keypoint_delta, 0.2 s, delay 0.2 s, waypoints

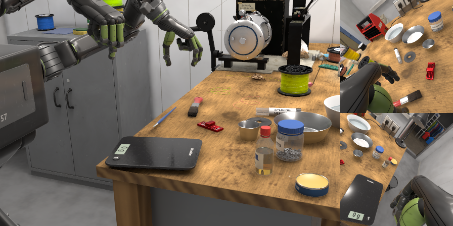R -143 213 980, 0 100 0, 92 0 -40, 0, tips 21 44 80, 18 47 124, 6 44 74, -10 40 66, -22 39 60. L 22 308 1283, 0 100 0, -100 0 9, 60, tips 15 -9 124, 23 -82 125, 6 -86 125, -10 -40 66, -22 -39 60. Camera 483, -1 34 94, 100 4 0

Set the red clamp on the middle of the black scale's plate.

R500500499500500501500500501t500500500i500501501m500499500r500500500l499500501 L543553437518499470484499528t500493500i500504500m500508500r500500500l500500500
